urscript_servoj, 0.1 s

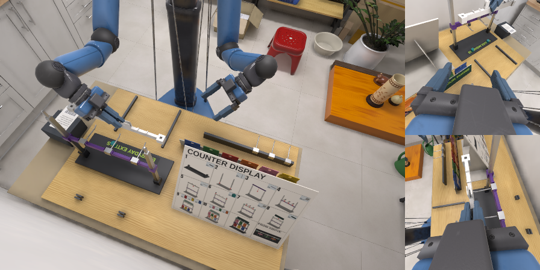R joints -1 35 84 46 -103 -62, 643 -49 1119, 13 71 -70, 99 -17 1, 9. L joints 28 9 118 59 -106 -56, 508 238 1112, 46 -69 -56, -83 -55 0, 94. Torso joints 762. Base. Camera 985 257 1763, -48 -4 -88, -18 98 5
servoj([-0.0157, 0.6167, 1.4634, 0.8088, -1.7923, -1.0822]) # right
rq_move(230) # right
servoj([0.4967, 0.1609, 2.0602, 1.0359, -1.8513, -0.9740]) # left
rq_move(1) # left
set_torso([0.762])
set_base([0.000, 0.000, 0.0000])

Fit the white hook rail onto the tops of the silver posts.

servoj([-0.0109, 0.7054, 1.4160, 0.8148, -1.8190, -1.0600]) # right
rq_move(254) # right
set_base([0.000, 0.000, -0.0003])
